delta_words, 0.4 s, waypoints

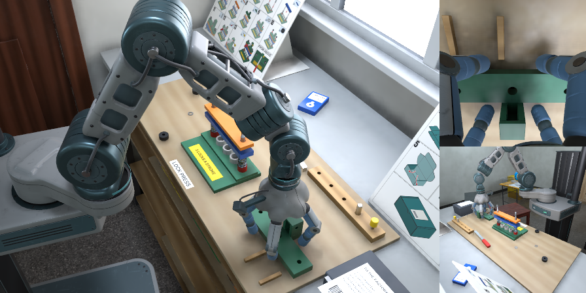R 111 789 623, -1 100 0, 30 0 96, 85, tips 0 -52 157, 52 0 158, 0 52 158, -52 0 158. Base. Camera 826, -1 66 75, 100 2 0

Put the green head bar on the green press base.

R down 6 tipaway 0 close 2t500502500i498500500m500498500r502500500 B500500499
